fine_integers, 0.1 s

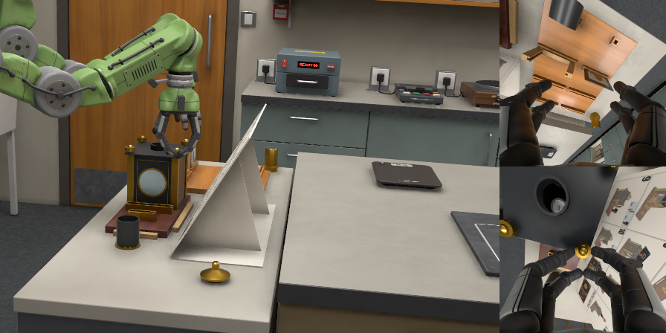R 480 108 169, 0 -1 -100, 96 29 0, 22, tips 18 -18 146, 18 20 147, -18 7 143, -18 -8 143. L 439 468 172, 18 8 -98, -38 92 0, 93, tips 18 54 147, 18 -54 146, -18 -54 147, -18 54 147. Base. Camera 768 -1437 543, -7 97 -25, 99 9 6
48034,10799,16922,18669,25245,-93,2215,1820,-1835,14603,1842,1980,14669,-1842,742,14310,-1842,-797,14299,43912,46789,17248,-5714,28886,606,9272,1794,5425,14678,1842,-5447,14635,-1842,-5449,14664,-1842,5448,14683,0,0,0

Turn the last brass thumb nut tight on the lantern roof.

48568,11095,17135,14242,27972,29,2917,1820,-2335,14603,1842,2380,14669,-1842,1442,14410,-1842,-1497,14398,43906,46795,17188,-5721,28891,595,9304,1799,5442,14675,1842,-5481,14631,-1842,-5482,14661,-1842,5481,14680,4,-8,0
